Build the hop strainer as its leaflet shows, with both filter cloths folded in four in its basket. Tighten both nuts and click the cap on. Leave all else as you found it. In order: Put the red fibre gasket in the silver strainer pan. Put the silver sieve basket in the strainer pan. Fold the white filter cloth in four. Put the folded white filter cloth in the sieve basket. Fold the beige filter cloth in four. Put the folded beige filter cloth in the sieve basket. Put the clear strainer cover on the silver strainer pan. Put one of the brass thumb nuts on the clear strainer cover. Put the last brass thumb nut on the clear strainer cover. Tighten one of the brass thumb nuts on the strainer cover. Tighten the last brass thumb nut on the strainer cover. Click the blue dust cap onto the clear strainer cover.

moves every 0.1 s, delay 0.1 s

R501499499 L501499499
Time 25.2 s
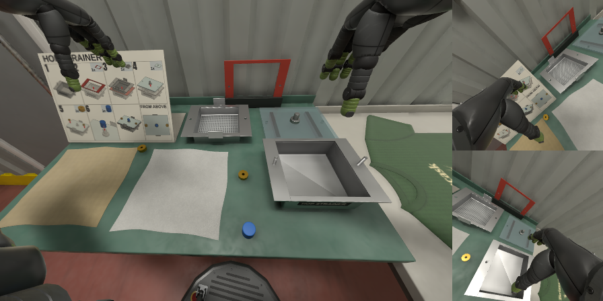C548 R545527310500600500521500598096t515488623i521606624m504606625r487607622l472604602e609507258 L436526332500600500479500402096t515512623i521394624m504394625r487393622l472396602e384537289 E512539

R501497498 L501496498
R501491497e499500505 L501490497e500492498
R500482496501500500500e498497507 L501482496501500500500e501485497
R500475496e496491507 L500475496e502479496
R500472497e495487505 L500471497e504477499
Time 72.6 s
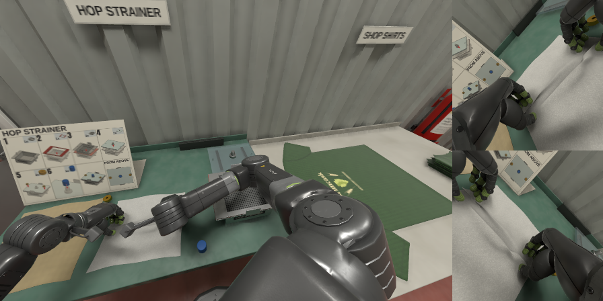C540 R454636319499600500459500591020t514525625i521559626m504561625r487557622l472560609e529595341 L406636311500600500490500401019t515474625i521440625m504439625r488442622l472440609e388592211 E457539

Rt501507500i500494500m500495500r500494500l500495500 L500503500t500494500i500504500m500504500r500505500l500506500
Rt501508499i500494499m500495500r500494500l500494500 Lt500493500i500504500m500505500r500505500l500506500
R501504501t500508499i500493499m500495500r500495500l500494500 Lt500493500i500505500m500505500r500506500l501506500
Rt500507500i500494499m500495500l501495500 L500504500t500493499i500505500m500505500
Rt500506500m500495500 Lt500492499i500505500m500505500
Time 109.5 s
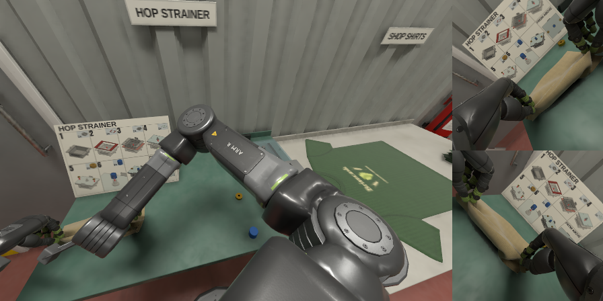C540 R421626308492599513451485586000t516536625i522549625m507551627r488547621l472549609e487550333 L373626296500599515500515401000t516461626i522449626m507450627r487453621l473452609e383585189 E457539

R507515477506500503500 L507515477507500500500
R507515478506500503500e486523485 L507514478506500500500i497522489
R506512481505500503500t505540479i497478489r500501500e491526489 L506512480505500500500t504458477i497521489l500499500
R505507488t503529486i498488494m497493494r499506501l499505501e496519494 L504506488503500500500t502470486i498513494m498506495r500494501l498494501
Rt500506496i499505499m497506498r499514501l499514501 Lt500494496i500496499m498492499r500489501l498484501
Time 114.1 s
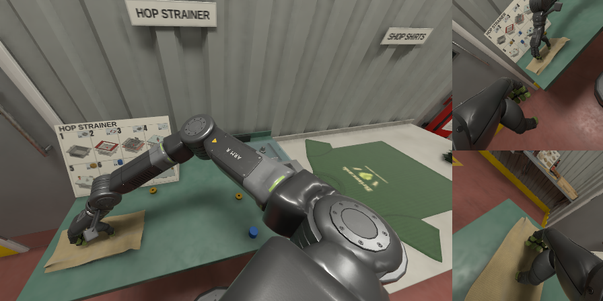C540 R397635301499600500404499472063t515508625i521586625m504587626r487587622l472589609e488556334 L360602230500600500497500400045t515483624i521423625m504423625r488423621l472420609e397552140 E457539

hold
R502500501
R502501501
R502503500500499500500
R501503500
R501503500
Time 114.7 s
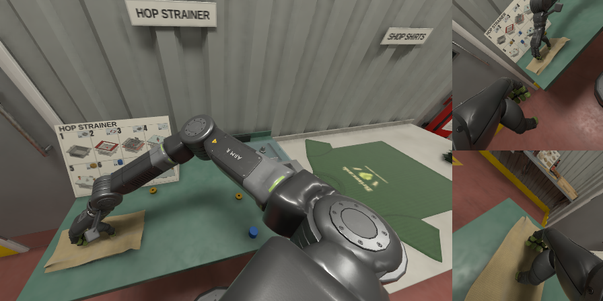C540 R397636301499600500404499471063t515508625i521586625m504587626r487587622l472589609e488556334 L360602230500600500497500400045t515483624i521423625m504423625r488423621l472420609e397552141 E457539

R501503500
R501504500
L501499500
R502504500m499501500
hold
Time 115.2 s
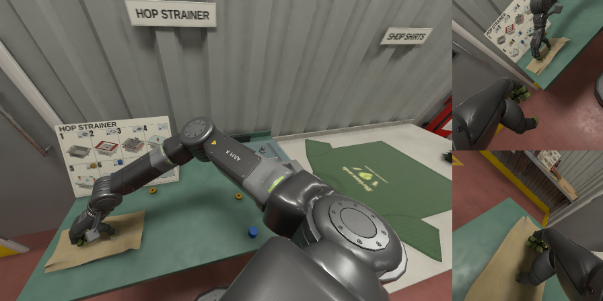C540 R397636301499600500404499471064t515507625i521586625m504586625r487587622l472589609e487557334 L360602230500600500497500400045t515483624i521423625m504423625r488423621l472420609e397552141 E457539

hold
Rt500501500m500501500
hold
Rt500502500i500498500m500498500r500497500l500499500
Rt500505500i500495500m500495500r500495500l500497500
Rl500497500
Ri500495500m500495500r500495500l500496500
Ri500495500m500495500r500495500l500496500
Rt501505500i500495500m500495500r500495500l500496500
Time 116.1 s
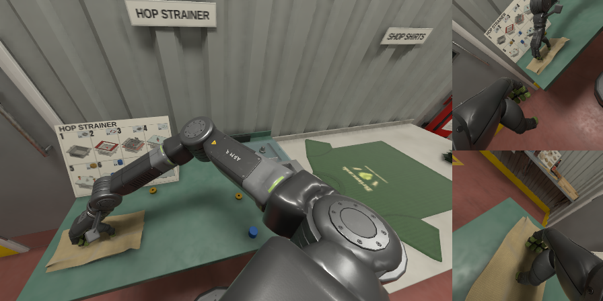C540 R397636301500600500404499471059t514508624i521582625m504582625r487582622l472585610e487557334 L360602230500600500497500400045t515483624i521423625m504423625r488423621l472420609e397552141 E457539

R502503501i500495500m500495500r500495500l500497500
Rt501505500i500495500m500495500r500495500l500497500
Rt500506500i500495500m500495500r500495500l500496500
Rt500506500i500495500m500495500r500495500
R502504500t500506500i500495500m500495500r500495500l500496500
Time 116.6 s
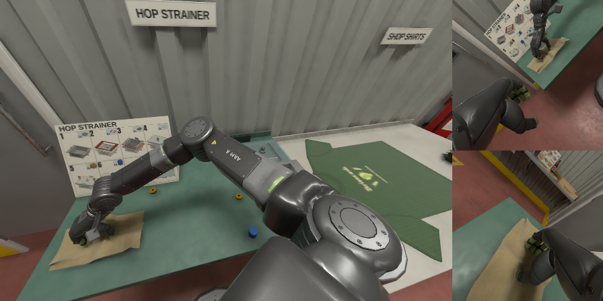C540 R397636301499600500404499471049t515511624i521575625m504574625r487574622l472579610e487557334 L360602230500600500497500400045t515483624i521423625m504423625r488423621l472420609e397552141 E457539

Rt500506500i500495500m500495500r500495500l500496500
Rt500506500i500494500m500495500r500495500
R502503500t500506500i500494500m500495500r500495500l500496500
Rt501506500i500494500m500495500r500495500l500496500
Rt501506500i500494500m500495500r500495500l500495500
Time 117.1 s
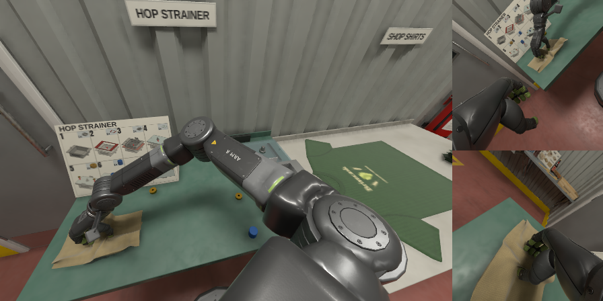C540 R397636301499600500404499471037t514515624i521568626m504567625r488566622l472574610e487557334 L360602230500600500497500400045t515483624i521423625m504423625r488423621l472420609e397552141 E457539

Rt501506500i500494500m500495500r500495500l500495500
R502504500t500506500i500494500m500495500r500494500l500495500
Rt500506500i500494500m500495500r500494500l500494500
Rt500506500i500494500m500495500r500494500l500494500
R502504501t501507500i500494500m500495500r500494500l500494500
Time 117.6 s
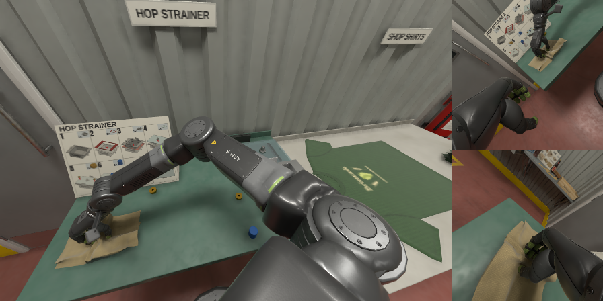C540 R397636301499600500404499471023t514521624i521560626m504559625r487558622l472566610e487557334 L360602230500600500497500400045t515483624i521423625m504423625r488423621l472420609e397552141 E457539

Rt501507500i500493500m500495500r500494500l501494500
Rt501507500i500493499m500495500r500494500l501494500
Rt500507500i500492498m500495500r500494500l500494500
R502503500t500507500m500495500l500494500
Rt500503500m500495500l500494500
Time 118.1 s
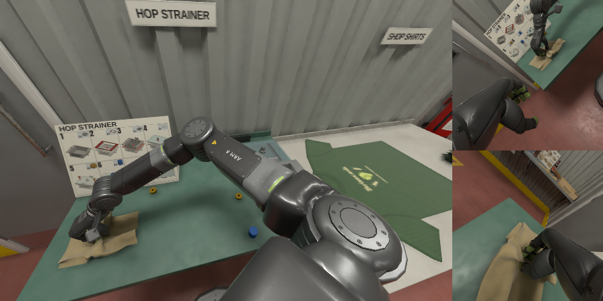C540 R397636301499600500404499471008t515528625i521551625m504552625r487549622l473556610e487557334 L360602230500600500497500400045t515483624i521423625m504423625r488423621l472420609e397552141 E457539

Rt501512497i500496499m500498499l500494499
Rt503527491i499488495m501494497
Rt504539483i498481491m501491495
Rt504539481i497479489m501490494
Rt504539481m501489494
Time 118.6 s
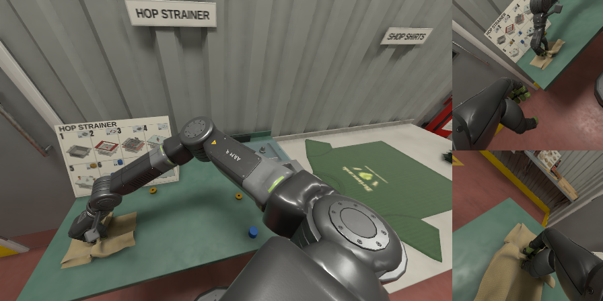C540 R397636301499600500404499471001t516533625i522549625m504549625r487547622l472549609e487557334 L360602230500600500497500400045t515483624i521423625m504423625r488423621l472420609e397552141 E457539

R502504501i497478489
Rm502488494
Rt505539480
hold
hold
